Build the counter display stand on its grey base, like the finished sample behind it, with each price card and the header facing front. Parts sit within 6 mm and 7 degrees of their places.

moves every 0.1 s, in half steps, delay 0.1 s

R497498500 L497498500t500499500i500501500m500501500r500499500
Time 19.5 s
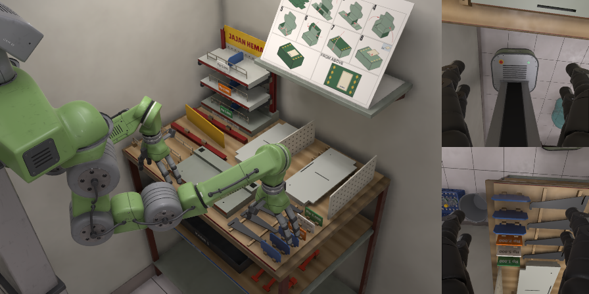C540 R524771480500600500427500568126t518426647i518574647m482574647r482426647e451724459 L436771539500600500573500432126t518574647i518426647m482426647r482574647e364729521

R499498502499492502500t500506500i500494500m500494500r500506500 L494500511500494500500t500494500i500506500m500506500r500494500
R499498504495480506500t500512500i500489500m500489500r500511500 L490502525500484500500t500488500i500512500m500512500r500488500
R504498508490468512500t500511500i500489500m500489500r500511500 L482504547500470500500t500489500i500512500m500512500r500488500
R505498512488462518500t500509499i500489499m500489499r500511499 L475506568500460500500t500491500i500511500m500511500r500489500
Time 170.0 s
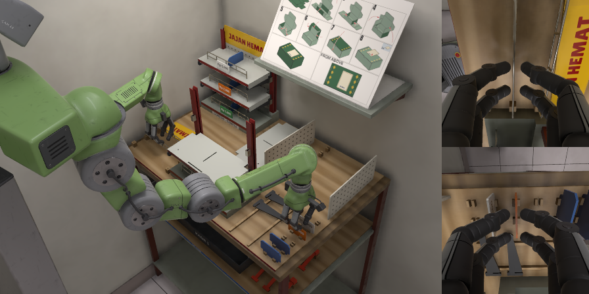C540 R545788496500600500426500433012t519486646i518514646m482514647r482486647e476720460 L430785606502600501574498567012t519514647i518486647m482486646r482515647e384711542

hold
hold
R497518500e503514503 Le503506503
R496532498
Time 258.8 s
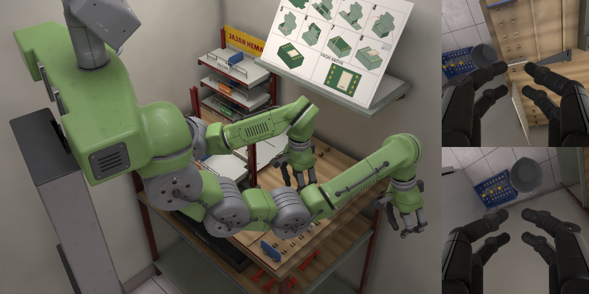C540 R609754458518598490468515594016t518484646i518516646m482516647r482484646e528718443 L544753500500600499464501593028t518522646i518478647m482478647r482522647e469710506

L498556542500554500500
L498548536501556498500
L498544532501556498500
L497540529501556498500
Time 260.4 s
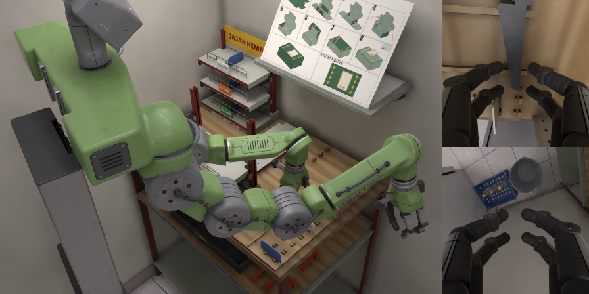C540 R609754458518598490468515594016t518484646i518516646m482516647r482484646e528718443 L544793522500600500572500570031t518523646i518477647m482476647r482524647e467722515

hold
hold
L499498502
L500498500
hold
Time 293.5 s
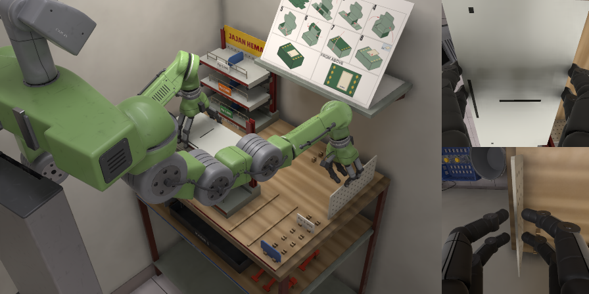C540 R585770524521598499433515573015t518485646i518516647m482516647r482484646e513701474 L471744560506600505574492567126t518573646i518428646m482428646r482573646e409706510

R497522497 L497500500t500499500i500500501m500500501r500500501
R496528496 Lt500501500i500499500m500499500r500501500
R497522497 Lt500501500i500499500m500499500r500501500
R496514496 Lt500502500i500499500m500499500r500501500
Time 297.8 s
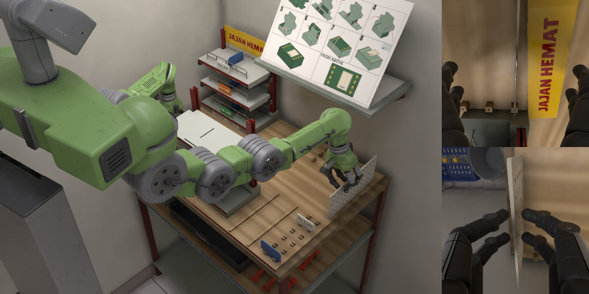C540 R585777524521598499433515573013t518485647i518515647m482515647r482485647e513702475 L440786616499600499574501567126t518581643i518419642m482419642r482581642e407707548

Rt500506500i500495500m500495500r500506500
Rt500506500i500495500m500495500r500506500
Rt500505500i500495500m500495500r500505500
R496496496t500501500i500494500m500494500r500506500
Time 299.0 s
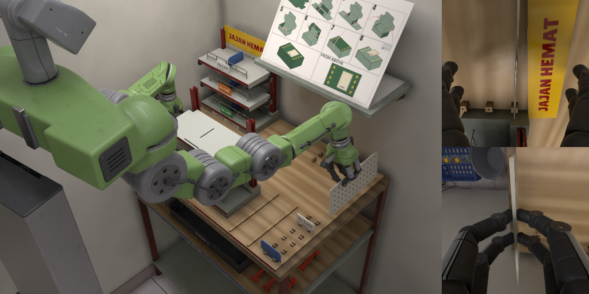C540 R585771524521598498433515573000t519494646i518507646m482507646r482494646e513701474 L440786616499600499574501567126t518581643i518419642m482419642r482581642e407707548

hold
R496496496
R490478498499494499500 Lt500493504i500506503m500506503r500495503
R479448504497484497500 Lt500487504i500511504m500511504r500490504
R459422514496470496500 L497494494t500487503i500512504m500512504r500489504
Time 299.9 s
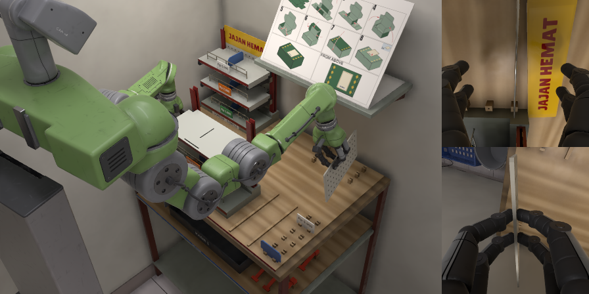C540 R571751530524597503414520546000t519494646i518507646m482507646r482494646e501703472 L440784616499600499574501568116t518567647i518435647m482435647r482565647e407707547

R413414536501444499500 L499490496t500493500i500511500m500511500r500489500
R414412537501444499500e482488504 L499490496t500490500i500512500m500512500r500488500e503488503
R414410537501442499500 L499492496t500490500i500512500m500512500r500488500
R413412539501444499500 L499492496t500491500i500511500m500512500r500488500
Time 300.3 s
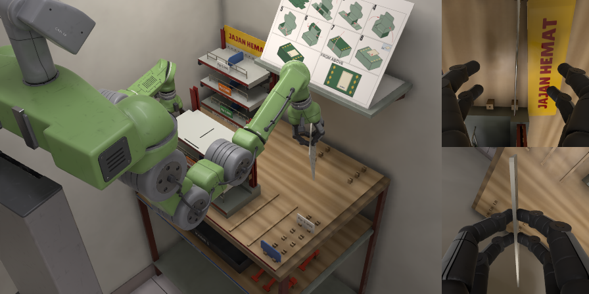C540 R553733538523596514403522509000t519494646i518507646m482507646r482494646e493701473 L440783616499600499574501567094t518559647i518450647m482450647r482551647e407706547

R411416537503446500500 Lt500491500i500512500m500512500r500488500
R410416539503450500500 Lt500491500i500512500m500512500r500488500
R408418537500454500500 Lt500490500i500512500m500512500r500488500
R407420536500458500500 L500500497t500490500i500512500m500512500r500488500
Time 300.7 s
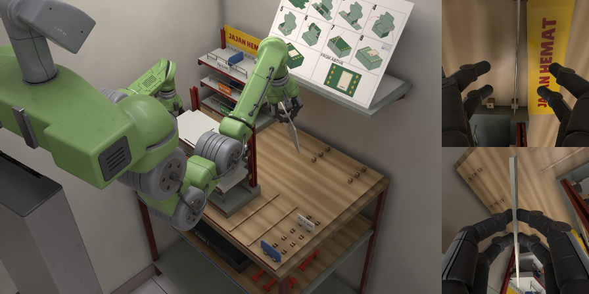C540 R533714547517596523407523470000t519494646i518507646m482507646r482494646e487693475 L440782616499600499574501567066t518547647i518465647m482465647r482535647e407706547

R404422533500462503500 L500502497t500490500i500512500m500512500r500488500
R403422528498468504500 L499502496t500489500i500512500m500512500r500488500
R403422526496472507500 L497504494t500488500i500513500m500512500r500488500
R405430521491474511500 L499504496t500488500i500507500m500505500r500493500
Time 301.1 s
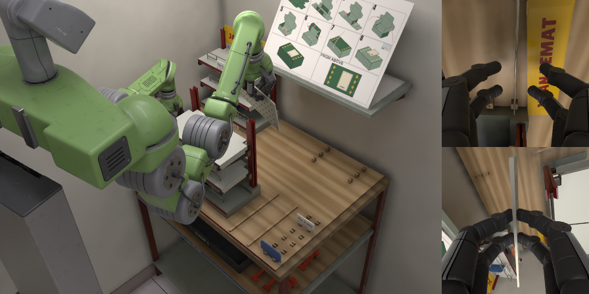C540 R513698554509597525417521448000t519494646i518507646m482507646r482494646e480680479 L440784616499600499574501567038t518533647i518479647m482479647r482521647e407706547

R410446516487476515500 L497504497t500487500i500506500m500506500r500494500
R432472509487478515500 L499506496t500487500i500504500m500504500r500496500
R459506503491484511500 L499506496t500496499i500503499m500503499r500497499
R482522498496490507500 Lt500493497i500513495m500513495r500487495
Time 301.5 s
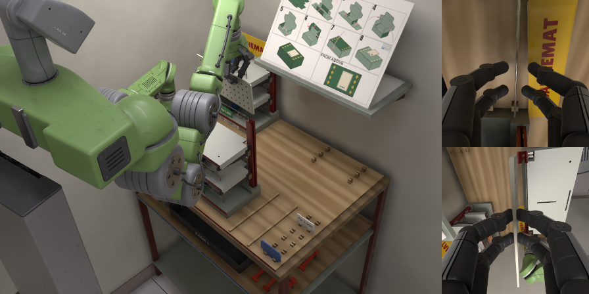C540 R499692557498598517424510436000t519494646i518507646m482507646r482494646e477668482 L440785616499600499574501567019t518519647i518485647m482484647r482516647e407706548

R494516497 Lt500497500i500501500m500501500r500499500
Lt500495499i500506498m500505498r500495498
Lt500488496i500515493m500515493r500485493
Lt500500501i500496501m500496501r500504501
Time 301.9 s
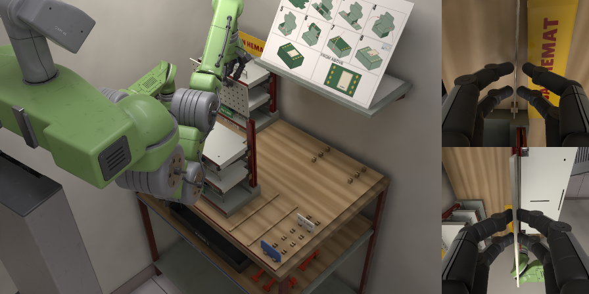C540 R497695557495599516426507434000t519494646i518507646m482507646r482494646e477669482 L440785616499600499574501567008t518515646i518491645m482490645r482510645e407706548

L499498496t500499500i500500501m500501500r500499500
R502498496 Lt500504502i500489504m500492503r500508503
R503498494 Lt500502501
hold
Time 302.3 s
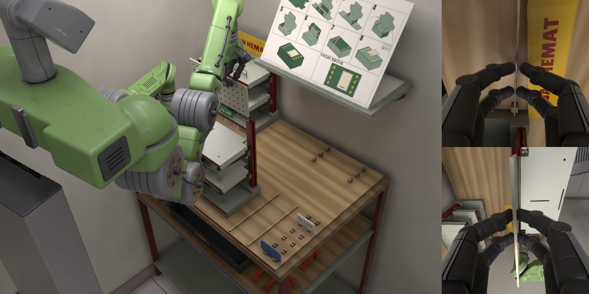C540 R497695557496599516426507434000t519494646i518507646m482507646r482494646e477669482 L440785616499600499574501567007t518513646i518490645m482490645r482510645e407706548

hold
R500498494t500525485i500465476r500533477
hold
hold
R502504496499500501500
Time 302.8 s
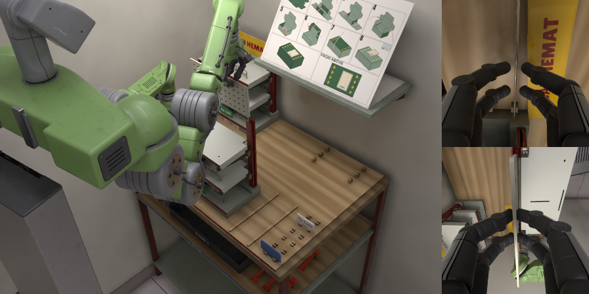C540 R497695557496599516426507434000t519493646i518507646m482507646r482494646e477669482 L440785616499600499574501567012t518514646i518486646m482486646r482514646e407706548

R504510496498498504500
R504514496
R502516496
R500516494
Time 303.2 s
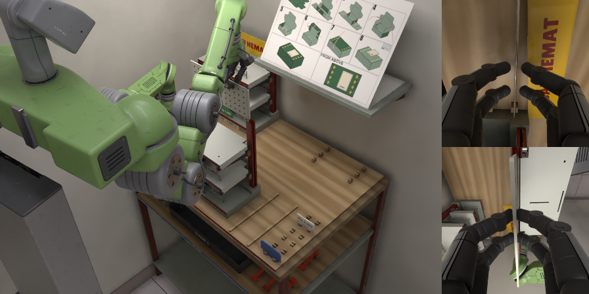C540 R498698557494599515426505433000t519493646i518507646m482507646r482494646e478671482 L440785616499600499574501567012t518514646i518486646m482486646r482514646e407706548

R499514496
hold
R499502496
hold
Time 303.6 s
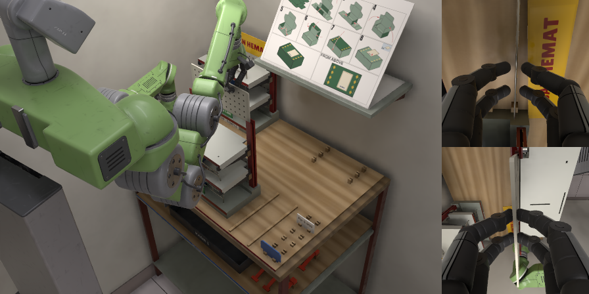C540 R498700557494599515426505433000t519494646i518507646m482507646r482494646e478673482 L440785616499600499574501567012t518514646i518486646m482486646r482514646e407706548

hold
R500524497
R500552497500500500500
R502572496
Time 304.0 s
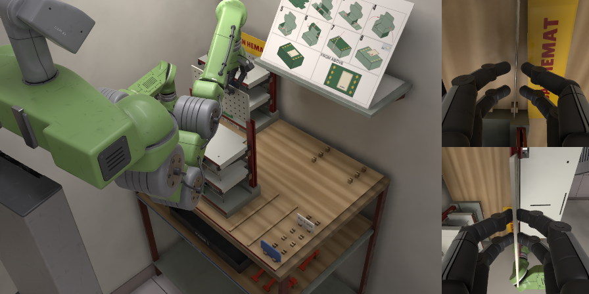C540 R498707557494599515426505433000t519494646i518507646m482507646r482494646e478677482 L440785616499600499574501567012t518514646i518486646m482486646r482514646e407706548

R502576496e499556496
R499580496e497552491
R499578496
R500576497
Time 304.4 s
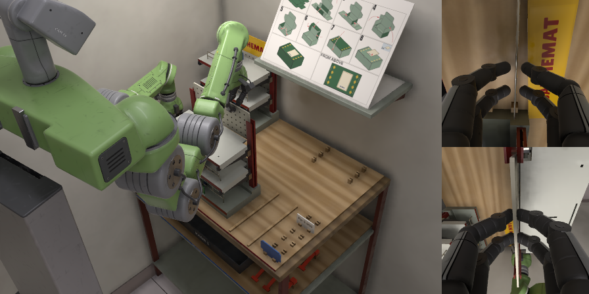C540 R498722557494599514426505433000t519494646i518507646m482507646r482494646e477689480 L440785616499600499574501567012t518514646i518486646m482486646r482514646e407707547

R502574496
R500562497500502500500
R500546497
R500530497
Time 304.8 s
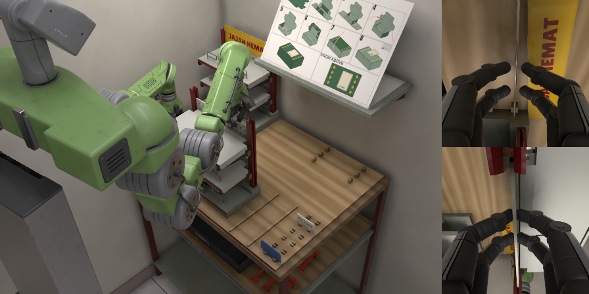C540 R498735557494599514425505434000t519493646i518507646m482507646r482494646e476698479 L440785616499600499574501567012t518514646i518486646m482486646r482514646e407707547

R500524494
R499512496
hold
hold
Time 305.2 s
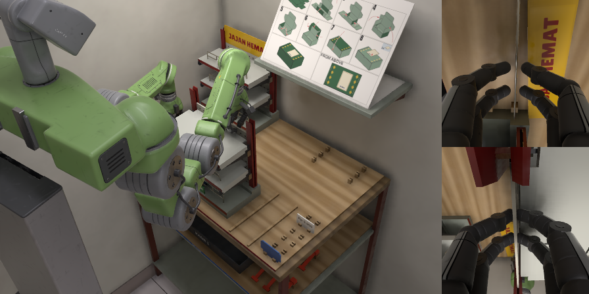C540 R498738557494599514425505434000t519493646i518507646m482507646r482493646e476700479 L440785616499600499574501567012t518514646i518486646m482486646r482514646e407707548

Rt500519489i500472482m500473483r500526484
R500498497t500507497i500490496m500490496r500510496
Rt500499500i500501500m500501500r500499500
Rt500499500i500501500m500501500
Rt500499500i500502500m500501500r500499500
Rt500498500i500502500m500502500r500499500
Rt500495500i500506500m500505500r500495500
R499494496t500493499i500509500m500507499r500492499
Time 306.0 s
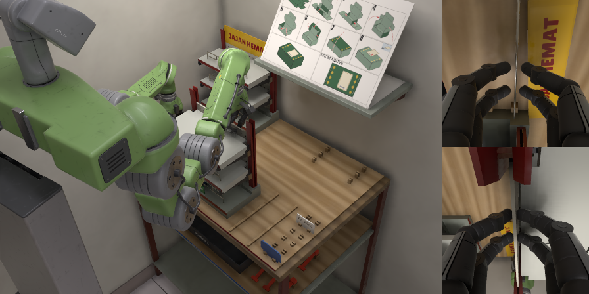C540 R498738557494599515425505434003t519490647i518509646m482510647r482490647e476700479 L440785616499600499574501567012t518514646i518486646m482486646r482514646e407707548

R499476496t500495500i500510501m500505500
R499456493i500507501r500496500
R493442481503500500500i500501500
R488444464506502500500
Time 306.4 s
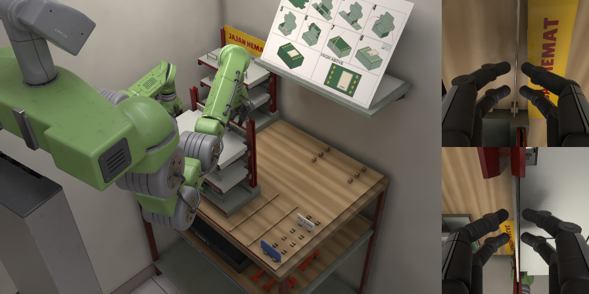C540 R498731556494599515425506434018t518484647i518518647m482515646r482483646e476696478 L440785616499600499574501567012t518514646i518486646m482486646r482514646e407707548

R482460434511506500500r500501500
R479482407514508500500i500499500
R492506389513506499500
R513528386510502499500e484562408 Le503494503
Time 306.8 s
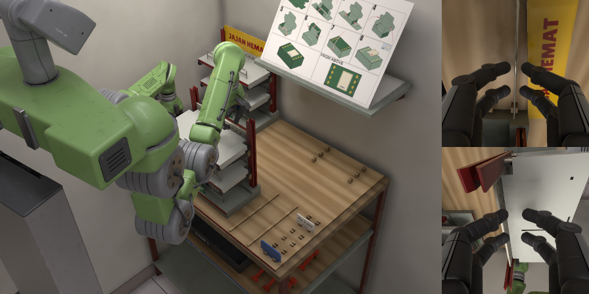C540 R495726540496597525423512438017t518484647i518517646m482516646r482484646e471702461 L440785616499600499574501567012t518514646i518486646m482486646r482514646e407707548

R541550395e495564425 Le503492503
R562566408500496500500
R577576424497494500500
R582582436496494498500
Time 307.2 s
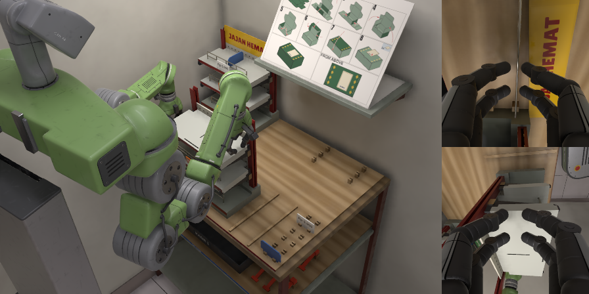C540 R506738521495596527424514437017t518484647i518516646m482516646r482484646e471714447 L440785616499600499574501567012t518514646i518486646m482486646r482514646e408706548

R584584443494496500500
R583586449494496500500
R585586456493496501500
R589586460493496501500
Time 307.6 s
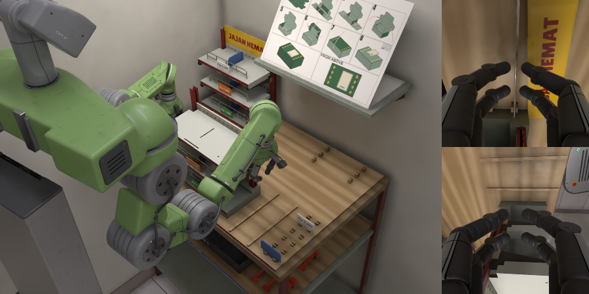C540 R523756511493597523426511434017t518484647i518516646m482516646r482484646e475720445 L440785616499600499574501567012t518514646i518486646m482486646r482514646e408707548

R594582466493498501500
R597582472491498503500
R595582476491500505500
R588584477493502507500
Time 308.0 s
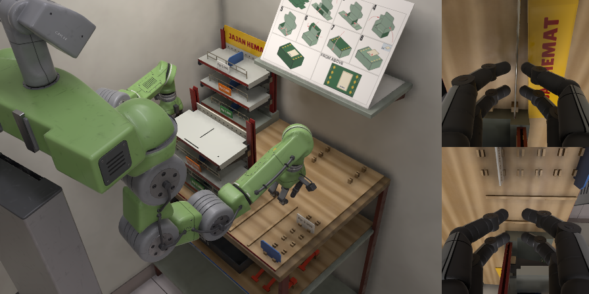C540 R541771505490598518427505432017t518484647i518516646m482516646r482484646e488721449 L440785616499600500574501567012t518514646i518486646m482486646r482514646e408707548

R563576482496502504500
R534564490499502501500
R511538495
R501512499
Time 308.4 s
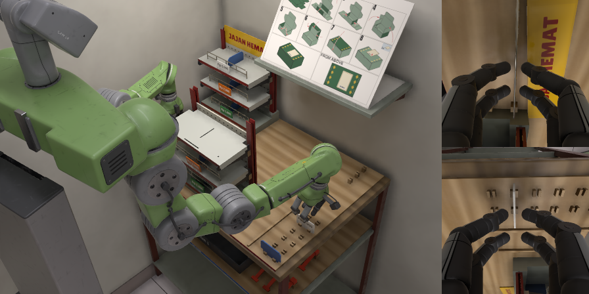C540 R552787502485598516426500433016t518484647i518516646m482516646r482484646e496722451 L441785616499600500574501567012t518514646i518486646m482486646r482514646e407707548

hold
hold
hold
hold
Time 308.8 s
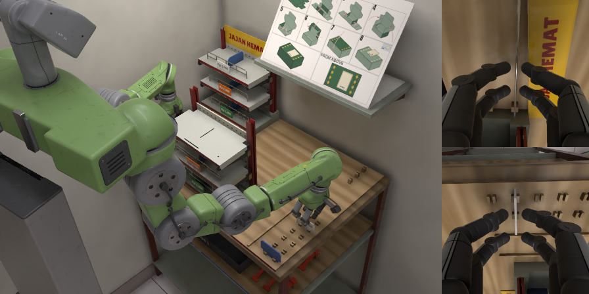C540 R552787502486598516426501433016t518484647i518516646m482516646r482484646e495722451 L440785616499600500574501567012t518514646i518486646m482486646r482514646e407707548

hold
R497498500
R497498500
hold
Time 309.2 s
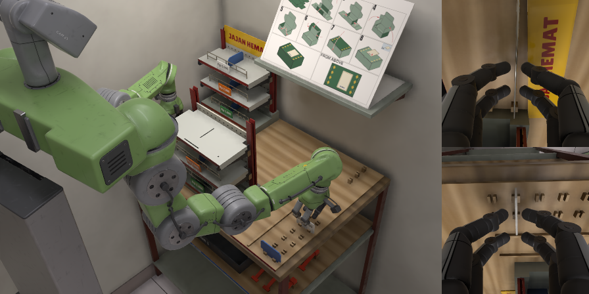C540 R552787503486598516426501433016t518484647i518516646m482516646r482484646e495722451 L440785616499600499574501567012t518514646i518486646m482486646r482514646e407707548

hold
R499512499
R499524499
R497530497
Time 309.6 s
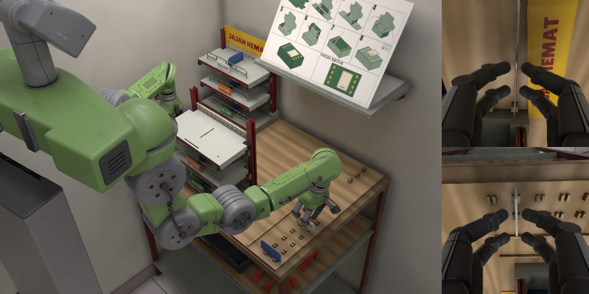C540 R552791503486598516426500433016t518484647i518516646m482516646r482484646e496723451 L440785616499600499574501567012t518514646i518486646m482486646r482514646e407707548

R496528498500500500500
R497518497
hold
hold
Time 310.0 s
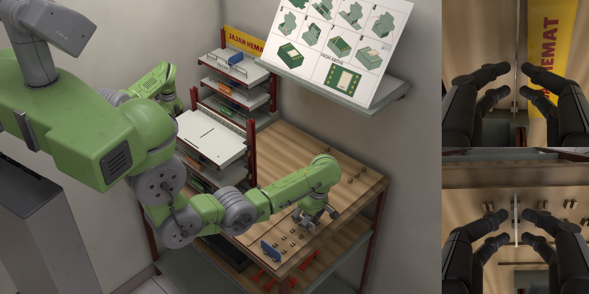C540 R552794503486598515426500433016t518484647i518516646m482516646r482484646e496724451 L440785616499600499574501567012t518514646i518486646m482486646r482514646e407707548

hold
hold
hold
R496498498
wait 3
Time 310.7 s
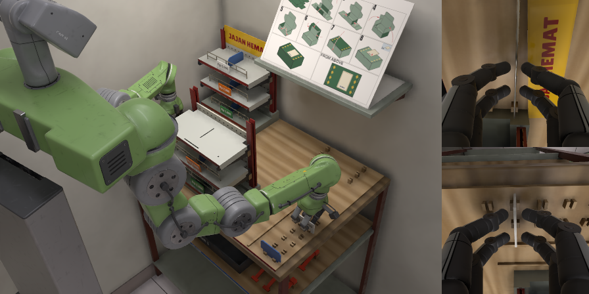C540 R552794503486598515426500433016t518484647i518516646m482515646r482484646e495724451 L440785616499600499574501567012t518514646i518486646m482486646r482514646e407707548

Rt500505500i500495500m500495500r500504500
hold
Rt500505500m500495500r500504500
Rt500505500i500495500m500495500r500504500
Rt500505500i500495500m500495500r500504500
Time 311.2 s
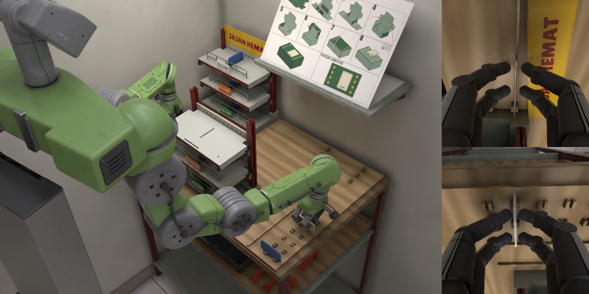C540 R552794503486598515426500433004t519491647i518510647m482510647r482489646e495724451 L440785616499600499574501567012t518514646i518486646m482486646r482514646e407707548

Rt500505500i500495500m500495500r500504500
Rt500502500i500495500m500495500r500505500
Rt500500499i500500499m500499500r500502500
Rt500511495i500486493m500486493r500513494
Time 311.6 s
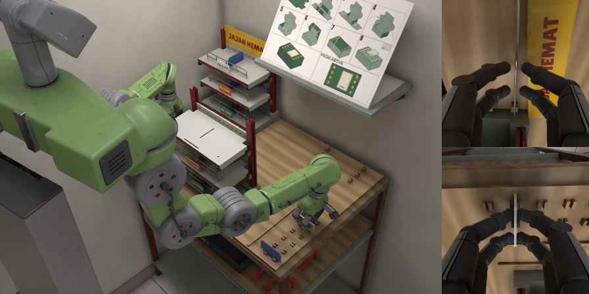C540 R552794503486598515426500433001t519492647i518509647m482507647r482491647e495724451 L440785616499600499574501567012t518514646i518486646m482486646r482514646e407707548

Rt500521489i500473484m500473483r500526484
Rt500527483i500464475m500464474r500535475
Rt500526484i500465476r500534477
R499488499
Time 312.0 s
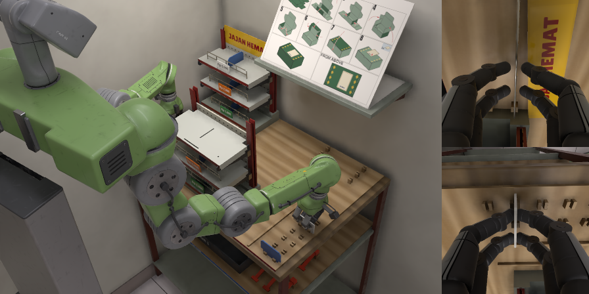C540 R552794503486598515426500433000t519494646i518507646m482506646r482493645e495724451 L440785616499600499574501567012t518514646i518486646m482486646r482514646e407707548

R499472499m500465476
R499468499
R497480497
hold
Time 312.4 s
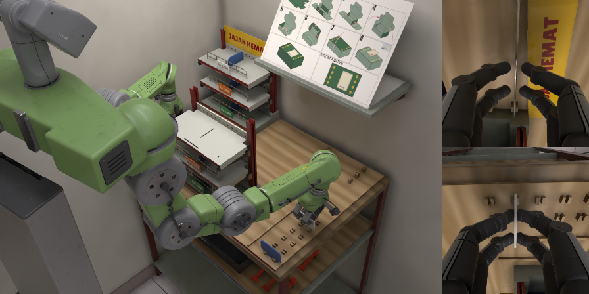C540 R552789502487598516426500433000t519495646i518507646m482506646r482493645e495723451 L440785616499600499574501567012t518514646i518486646m482486646r482514646e407707548

R499498499
hold
hold
R487466501
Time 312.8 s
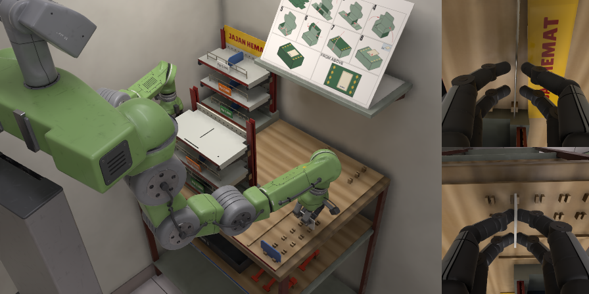C540 R552789503486598515426500433000t519495646i518507646m482506646r482493645e495723451 L440785616499600499574501567012t518514646i518486646m482486646r482514646e408707548

R474432505503500500500
R454408513508502500500
R437402518513502502500
R426398521516502502500
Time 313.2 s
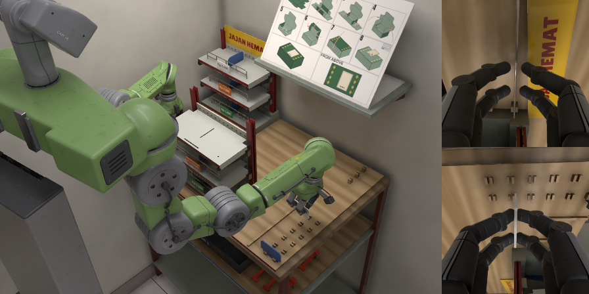C540 R544773505487597521425504434000t519495646i518507646m482506646r482493645e489722448 L440785616499600499574501567012t518514646i518486646m482486646r482514646e407707548

R423398523513504502500
R423400523510504502500
R424400525508502503500
R423402529506502503500
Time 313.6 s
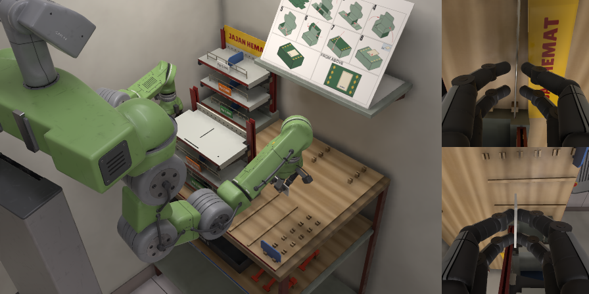C540 R527750511487595529424510436000t519495646i518507646m482506646r482493645e480719446 L440785616499600499574501567012t518514646i518486646m482486646r482514646e408707548

R418406533506502503500
R413416539504502502500e473470506
R407428544506502500500e473474509
R400442551504502502500
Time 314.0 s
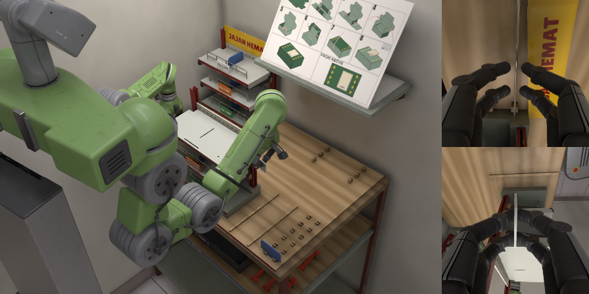C540 R511735519488594532423512438000t519495646i518507646m482505646r482493645e474713447 L440785616499600500574501567012t518514646i518486646m482486646r482514646e408705548

R395456555
R394466559501500501500
R392474561
R392482558499498501500
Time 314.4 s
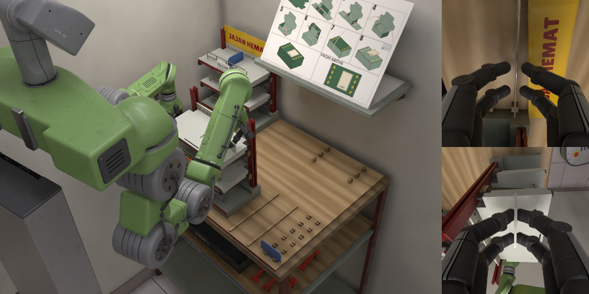C540 R489728531488594533422512438000t519495646i518507646m482505646r482493645e469712452 L440785616499600499574501567012t518514646i518486646m482486646r482514646e408706548

R392486558494496500500
R398500552485490495500
R411514543478486494500
R440530527482488495500
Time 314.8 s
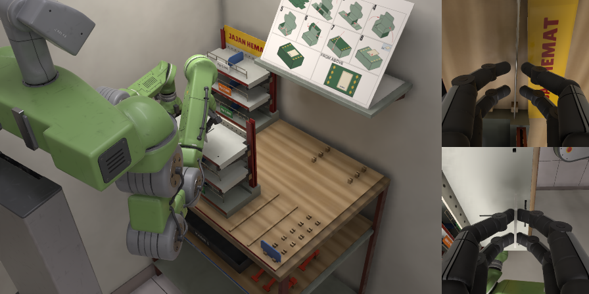C540 R469728542490597522426507433000t519495646i518507646m482505646r482493645e464706463 L440785616499600500574501567012t518514646i518486646m482486646r482514646e408706548

R469542510490494498500e491504514
R490532498e499510501
R500512494501498501500e501504499
hold
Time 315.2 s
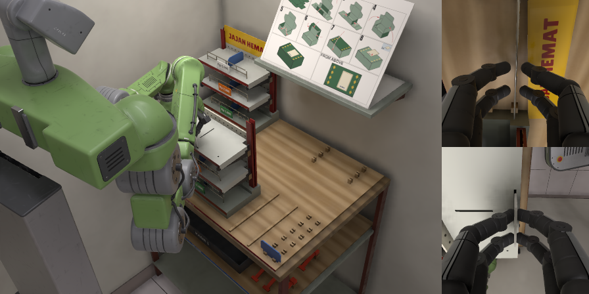C540 R464734544490598517428505430000t519495646i518507646m482505646r482493645e462707464 L440785616499600499574501567012t518514646i518486646m482486646r482514646e408705548

hold
hold
R499498499
R500500497
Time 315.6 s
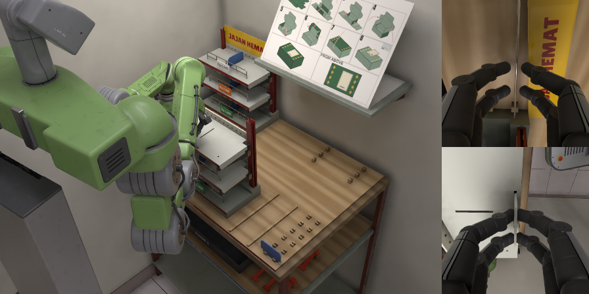C540 R464734544489598518429505430000t519495646i518507646m482505646r482493645e462707464 L440785616499600499574501567012t518514646i518486646m482486646r482514646e408705548

R500504494
R500506494
R500504494
R500502497
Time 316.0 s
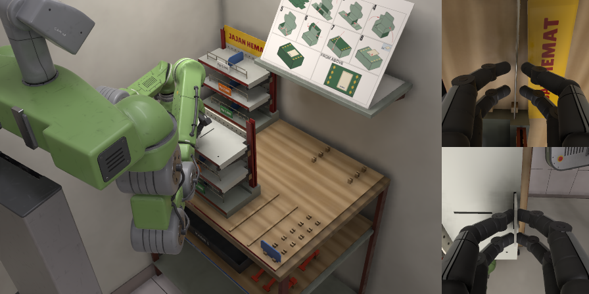C540 R464735544489598518429505430000t519495646i518507646m482505646r482493645e462708464 L440785616499600499574501567012t518514646i518486646m482486646r482514646e408705548

hold
R501504499
hold
R504504499
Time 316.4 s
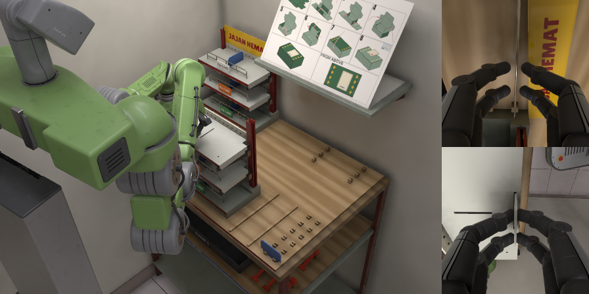C540 R465735544489598518429505430000t519495646i518507646m482505646r482493645e462708464 L440785616499600499574501567012t518514646i518486646m482486646r482514646e408705548

hold
R503504500
R500504497
R499504496
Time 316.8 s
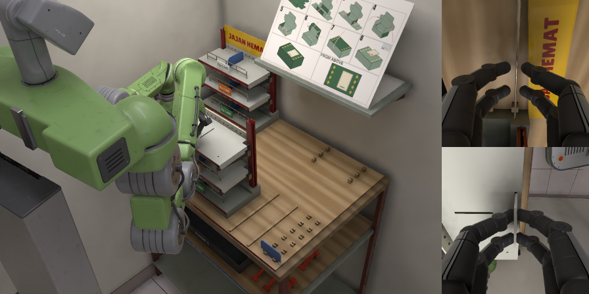C540 R465735544489598518429505430000t519495646i518507646m482505646r482493645e462708464 L440785616499600499574501567012t518514646i518486646m482486646r482514646e408705548

R497504494
R497506494
R499506496
R502508496
